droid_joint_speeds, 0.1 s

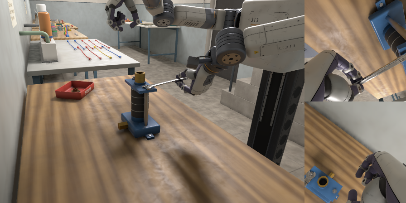R joints 93 22 -59 63 70 -93 40, 683 -117 1070, -21 20 -96, 98 4 -21, 14, tips 17 26 107, 17 67 108, 6 43 74, -10 41 66, -22 39 59. L joints 101 36 -113 92 142 -46 122, 552 -1 925, -2 -99 -13, 11 -13 98, 0, tips 16 -39 124, 23 -51 125, 9 -52 125, -10 -43 56, -22 -42 50. Torso joints 595. Base. Camera 1021 542 1136, -51 -77 -38, -84 55 3

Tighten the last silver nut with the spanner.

[0.01, 0.00, 0.00, -0.01, 0.00, -0.01, 0.00, 0.85, 0.000, 0.000, 0.000, 0.000, 0.000, 0.000, 0.000, 0.000, 0.000, 0.000, 0.000, 0.000, 0.000, 0.000, 0.000, -0.24, -0.08, 0.30, -0.63, 0.08, -0.95, -0.77, 1.00, 0.000, 0.000, 0.000, 0.000, 0.000, 0.000, 0.000, 0.000, 0.000, 0.000, 0.000, 0.000, 0.000, 0.000, 0.000, -0.005, 0.000, 0.000, 0.00]
